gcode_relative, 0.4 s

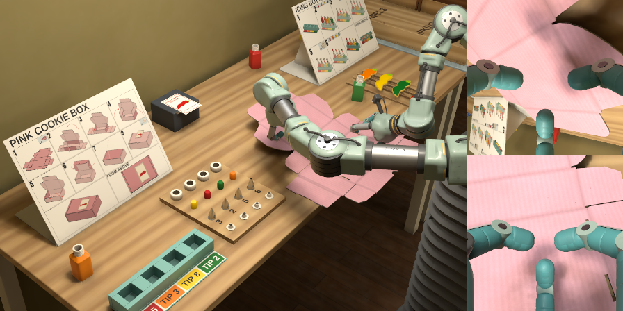R 520 34 65, 82 -5 -57, -33 -85 -41, 24, tips 0 -19 132, 16 9 132, -20 11 133. L 654 215 96, 15 -54 -83, 7 84 -54, 44, tips 0 30 133, 26 -15 133, -26 -15 132. Base. Camera -359 1406 1123, 59 -56 -59, -68 -73 1

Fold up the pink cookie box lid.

T1 G91 G1 X0.0 Y-1.2 Z-21.9 A0.0 B0.0 C0.0 S22.3
T1 M100 (thumb) 0.0 0.0 1.0
T1 M100 (index) 0.6 0.9 -0.3
T1 M100 (middle) 2.3 -1.4 -0.2
T2 G91 G1 X9.0 Y37.0 Z-15.0 A-2.0 B-2.8 C-0.5 S44.5
